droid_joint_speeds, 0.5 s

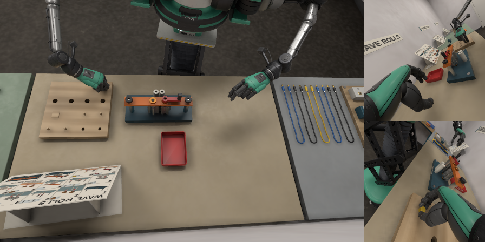R joints 78 90 -100 104 125 -64 -96, 327 -362 47, 0 1 -100, -4 100 1, 9, tips 14 35 124, 24 58 126, 6 60 125, -10 40 60, -21 40 54. L joints 91 114 -109 136 144 -26 -78, 339 243 175, 32 -39 -87, -55 67 -50, 50, tips 15 -14 124, 24 -79 126, 6 -79 126, -10 -41 66, -22 -39 59. Torso joints 319. Base. Camera 827 5 924, -41 3 -91, -13 99 9

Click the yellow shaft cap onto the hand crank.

[0.13, 0.07, 0.24, 0.33, -0.07, -0.09, 0.55, 1.00, 0.002, 0.006, -0.003, -0.001, -0.002, -0.001, 0.000, -0.004, -0.003, 0.000, 0.002, -0.003, -0.001, 0.003, -0.005, 0.00, 0.00, 0.00, 0.00, 0.00, 0.00, 0.00, 0.48, 0.000, 0.000, 0.000, 0.000, 0.000, 0.000, 0.000, 0.000, 0.000, 0.000, 0.000, 0.000, 0.000, 0.000, 0.000, 0.000, 0.000, 0.000, 0.000]
